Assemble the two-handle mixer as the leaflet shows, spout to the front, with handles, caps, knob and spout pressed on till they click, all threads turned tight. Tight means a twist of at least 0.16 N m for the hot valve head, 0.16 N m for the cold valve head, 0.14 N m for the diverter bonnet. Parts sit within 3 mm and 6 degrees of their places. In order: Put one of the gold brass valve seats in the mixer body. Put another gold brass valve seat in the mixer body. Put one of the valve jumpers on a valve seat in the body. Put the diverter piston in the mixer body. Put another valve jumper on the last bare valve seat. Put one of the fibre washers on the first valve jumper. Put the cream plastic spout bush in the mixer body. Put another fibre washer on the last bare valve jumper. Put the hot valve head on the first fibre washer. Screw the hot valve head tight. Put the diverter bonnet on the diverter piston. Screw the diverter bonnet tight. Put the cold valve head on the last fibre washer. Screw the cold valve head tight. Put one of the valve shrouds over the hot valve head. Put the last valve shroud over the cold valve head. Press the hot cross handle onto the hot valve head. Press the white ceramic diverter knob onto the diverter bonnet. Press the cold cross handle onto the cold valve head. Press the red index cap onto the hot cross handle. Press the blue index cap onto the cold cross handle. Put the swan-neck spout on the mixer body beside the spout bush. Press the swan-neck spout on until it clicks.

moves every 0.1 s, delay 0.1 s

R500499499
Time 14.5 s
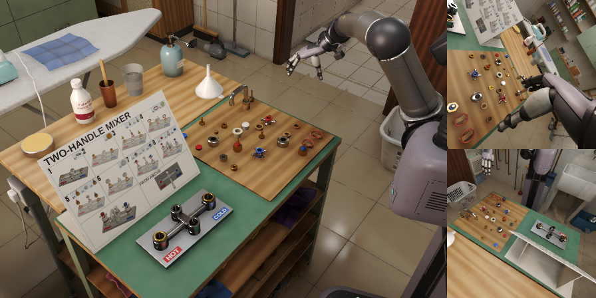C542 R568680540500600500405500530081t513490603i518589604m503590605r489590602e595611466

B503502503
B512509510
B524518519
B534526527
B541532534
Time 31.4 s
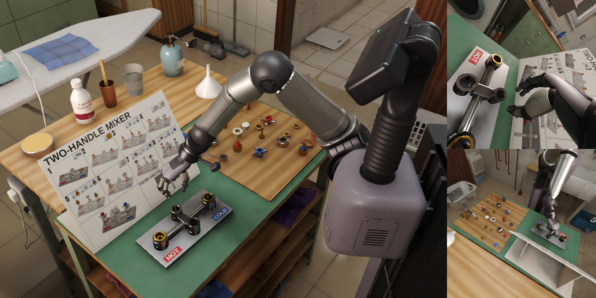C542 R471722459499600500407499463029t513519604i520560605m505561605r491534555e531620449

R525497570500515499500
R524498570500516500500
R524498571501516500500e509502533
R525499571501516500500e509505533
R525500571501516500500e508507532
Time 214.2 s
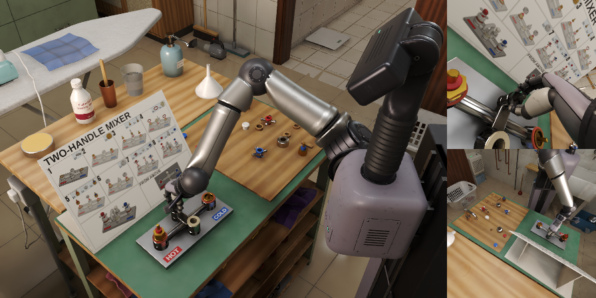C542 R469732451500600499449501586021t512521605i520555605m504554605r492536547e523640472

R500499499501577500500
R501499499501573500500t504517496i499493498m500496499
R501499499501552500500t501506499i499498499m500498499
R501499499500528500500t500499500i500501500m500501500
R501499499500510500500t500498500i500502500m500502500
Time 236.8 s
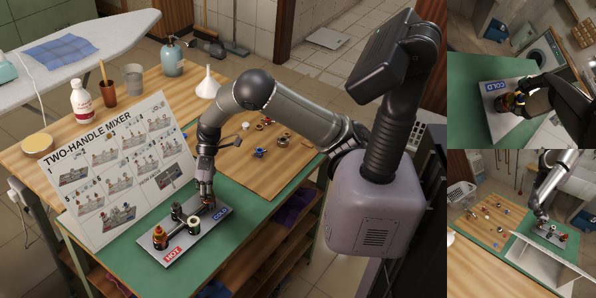C542 R493730462500600500481500402023t512522604i519557605m505557605r491537547e522630446

hold
R501500499
R501498499
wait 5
Rt502518495i500491498m500491497e502497506
R501499499t502520494m500490496e509490522
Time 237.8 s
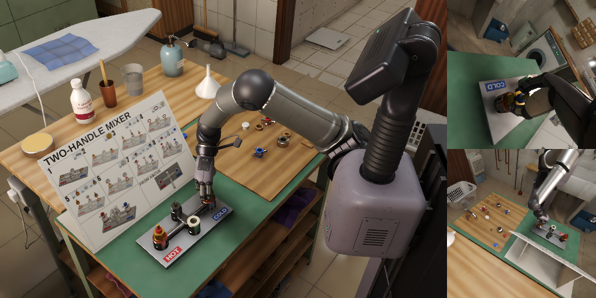C542 R493730462500600500481500402023t512522604i519557605m505557605r491537547e522630446

Ri499490497e516485539
Re522484551
Re525488555
Re527493556
Re527499555
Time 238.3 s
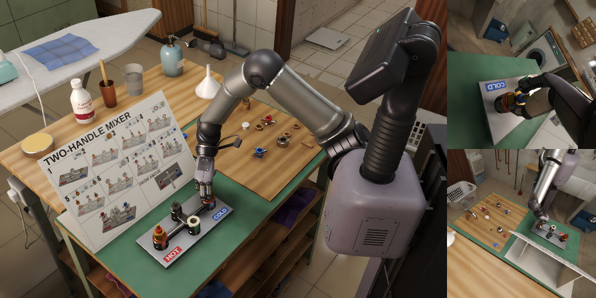C542 R493730462501600500480500402023t512522604i519557605m506557605r491537547e527626460

Re527504552
Re526508549
Re525512546
Re524515542
Re524518539
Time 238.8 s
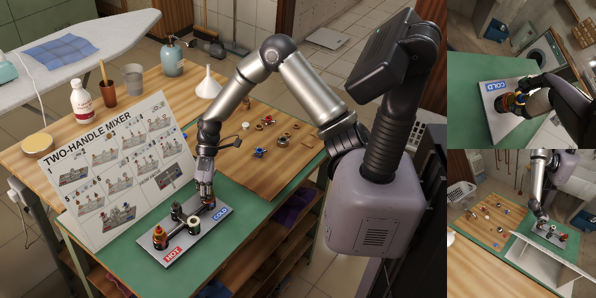C542 R493730462501600500481500402023t512522604i519557605m506557605r491537547e538627480

R501499499500510501500e527517536
R501498499500530501500t504520494m499490497
R501498499500549501500
R501498499500561500500
R501499499500567500500
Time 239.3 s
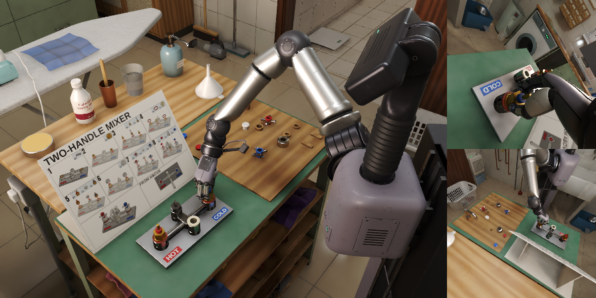C542 R492730462500600500450500413023t512521605i519557605m505557605r491537547e548631493

R501499499500569500500
R501499499500570499500
R501499499500570499500
R502499499500570499500e486509499
R502499499501570500500
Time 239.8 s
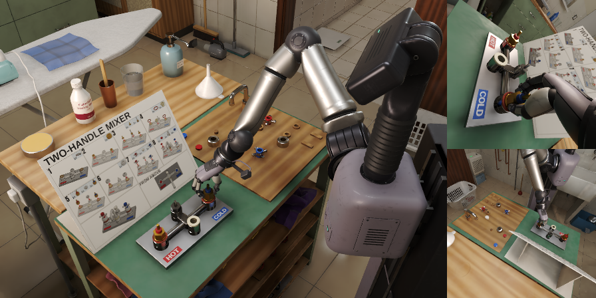C542 R492730462500600499401500489023t512521605i519556605m505556605r491537547e554630495

R502499500501570500500
R502499499501569500500
R502499499501569500500
R502499499501569500500
R502499498501570499500
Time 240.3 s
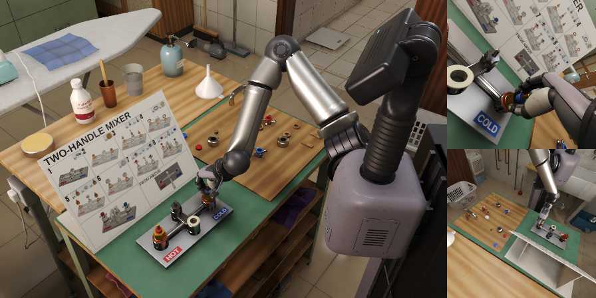C542 R492730462500600499427500568023t513521605i519556605m505556605r491537547e541632488

R501499498500570499500
R501499498500570499500
R501499498500570499500
R501499498500570499500
R501499498500570499500
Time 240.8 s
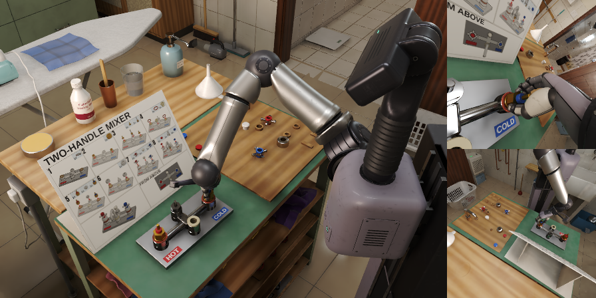C542 R492730462500600500513501599023t513521605i519556605m505556605r491537547e529637478

R501499498500559500500t501512497i500495499m500495498
Rt500501500i500499500m500499500
R501499498500517500500t500498500i500501500m500501500
R501499498500504500500t501497500i500503500m500502500
R501500498500489500500t501497500i500504500m500503500
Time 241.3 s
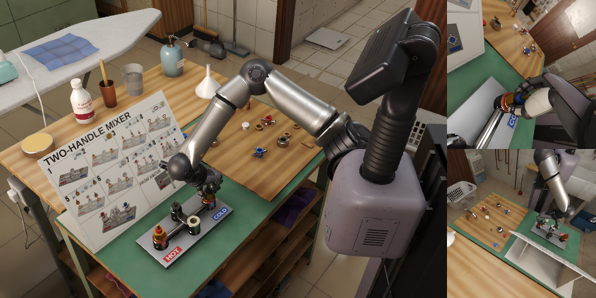C542 R493730462500600500573500568026t512519605i520557605m505558606r491537547e525642477

R501500498500467500500t501494499i500507500m500507499r500499502
R500500499500446500500t500496500i500504501m500506500r500498505
R500499499500432500500t500498500i500503500m500504500r501498505
R500499498500426500500r501498505
R501498498500424500500r500499504e524484519
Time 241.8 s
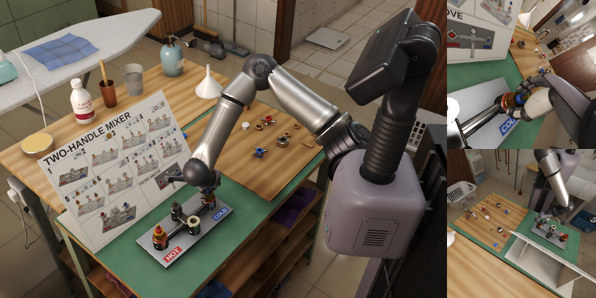C542 R492730462499600500525501597038t513514605i520564605m505564605r491534551e527638477

R501499497501424500500r500500503
R501499497501424500500r500500502
R501499497500424500500
R501499497500424500500
R502499497500423500500e550499536
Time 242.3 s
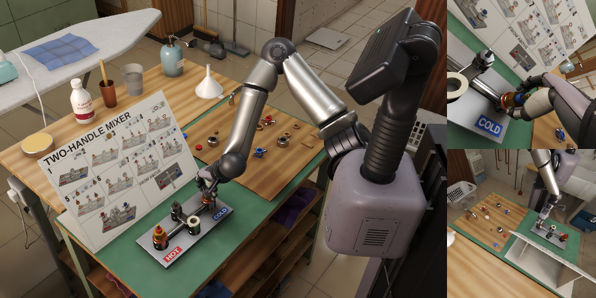C542 R492730462500600499429501571037t513514605i520564605m505564605r492534555e539632486

R502499497500423501500
R502499497500423501500
R501499498500423501500
R501499499500423501500
R502499500500423501500
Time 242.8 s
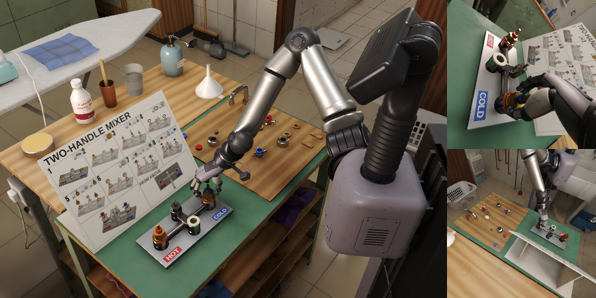C542 R492730461500600500401500484037t513514605i520564605m505564605r492534555e554630496

R502499501500424500500
R503499501501424500500e472511491
R503499501501424499500t500506500i500493500m500495500
R502499500500424499500i500490500
R502499500500434499500i500496500m500495500
